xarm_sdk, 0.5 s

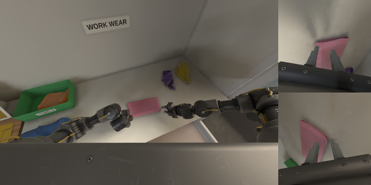R 425 -201 50, 41 42 -81, -57 -57 -58, 34. L 374 75 55, 51 -14 -85, 86 7 51, 33. Base. Head 0 56. Camera 121 1 746, 56 0 -83, 0 -100 0
right.set_servo_cartesian([424.8, -200.6, 50.3, -144.2, 0.5, -44.5])
right.set_gripper_position(259)
left.set_servo_cartesian([374.5, 74.6, 54.6, 149.2, 8.7, 89.2])
left.set_gripper_position(254)
base.move(0.0, 0.0, 0.0)
head.move(-0.1, 56.0)

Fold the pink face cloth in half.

right.set_servo_cartesian([429.2, -213.1, 66.4, -148.3, 2.8, -48.7])
right.set_gripper_position(294)
left.set_servo_cartesian([381.4, 82.9, 70.9, 156.0, 9.1, 96.7])
left.set_gripper_position(301)
